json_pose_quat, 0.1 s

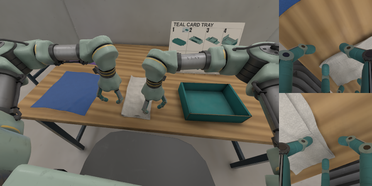R 414 3 835, 0 0 -100, -84 -55 0, 60, tips 0 -38 146, 33 19 147, -33 19 147. L 413 187 865, 1 5 -100, 100 -4 1, 54, tips 0 41 146, 28 -16 145, -28 -16 145. Base. Head 9 49. Camera 103 13 1280, 65 10 -75, 15 -99 0
{"right": {"position": [0.414, 0.003, 0.835], "rotation": [0.002, 0.879, -0.477, 0.000], "gripper": 0.060, "thumb": [0.000, -0.038, 0.146], "index": [0.033, 0.019, 0.147], "middle": [-0.033, 0.019, 0.147]}, "left": {"position": [0.413, 0.187, 0.865], "rotation": [0.015, -0.721, -0.693, -0.020], "gripper": 0.054, "thumb": [0.000, 0.041, 0.146], "index": [0.028, -0.016, 0.145], "middle": [-0.028, -0.016, 0.145]}, "base": [0.000, 0.000, 0.000], "head": [0.149, 0.849]}

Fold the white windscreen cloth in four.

{"right": {"position": [0.417, 0.003, 0.837], "rotation": [0.003, 0.877, -0.480, 0.000], "gripper": 0.061, "thumb": [0.000, -0.039, 0.146], "middle": [-0.034, 0.019, 0.147]}, "left": {"position": [0.412, 0.174, 0.861], "rotation": [0.009, -0.765, -0.644, -0.011], "thumb": [0.000, 0.039, 0.146], "index": [0.034, -0.019, 0.146], "middle": [-0.034, -0.019, 0.146]}, "head": [0.152, 0.850]}
